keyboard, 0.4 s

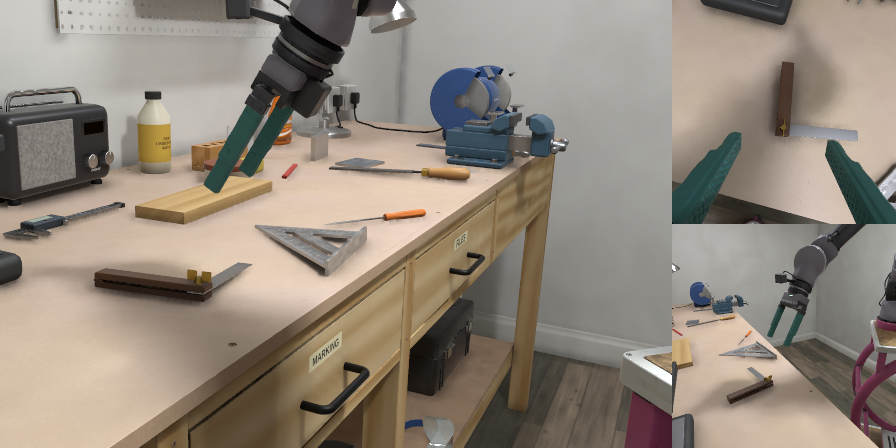R -105 147 773, -49 86 15, 27 -1 96, 80. Camera 300, 1 25 97, 100 -3 0

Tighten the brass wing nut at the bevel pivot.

esc
